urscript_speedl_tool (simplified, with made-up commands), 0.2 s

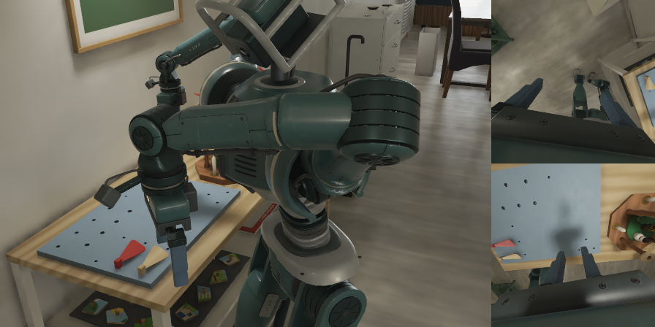R -244 571 1516, 3 100 -2, 32 1 95, 31. L -127 455 640, 0 100 0, -35 0 94, 110. Base. Camera 1613, -1 42 91, 100 3 0

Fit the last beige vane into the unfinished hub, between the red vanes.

right: speedl(in_tool([0.014, -0.237, 0.092, -0.02, 0.03, -0.84]), a=5)
right: rq_move(184)
left: speedl(in_tool([0.000, 0.000, 0.000, 0.00, 0.00, 0.00]), a=5)
left: rq_move(0)
set_base([0.000, 0.000, 0.00])
